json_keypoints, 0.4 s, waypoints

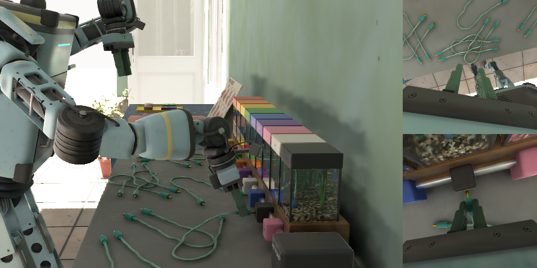R 595 -335 878, 38 0 -92, 0 -100 0, 12. L 278 144 1173, 19 -9 -98, -45 -89 0, 30. Base. Camera 420 -1527 1294, 6 98 -19, 100 -6 1
{"right": {"points": [549.1, -334.9, 988.6, 594.8, -318.9, 877.7, 594.8, -351.0, 877.7]}, "left": {"points": [254.8, 155.6, 1290.6, 266.6, 122.1, 1173.3, 289.1, 166.7, 1173.4]}, "base": [0.0, 0.0, 0.000]}

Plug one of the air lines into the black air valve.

{"right": {"points": [558.4, -335.4, 988.1, 605.0, -325.3, 877.5, 605.0, -345.6, 877.5]}, "base": [-0.1, 0.0, 0.000]}
